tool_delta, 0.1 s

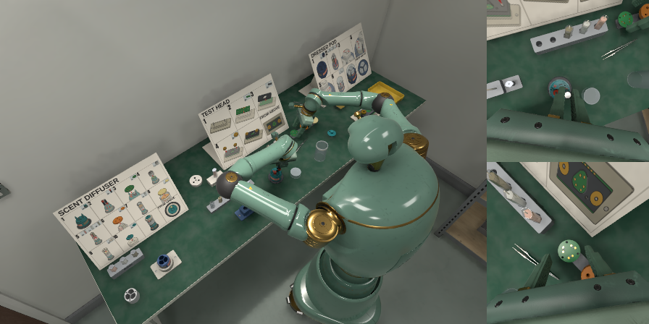R 202 1198 1106, -34 94 -5, -12 0 99, 64. L 97 1135 854, -4 94 34, 99 0 14, 13. Base. Camera 2090, -4 79 61, 100 6 0

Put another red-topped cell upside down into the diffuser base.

R500500500 L499495502500500500494 B500500500
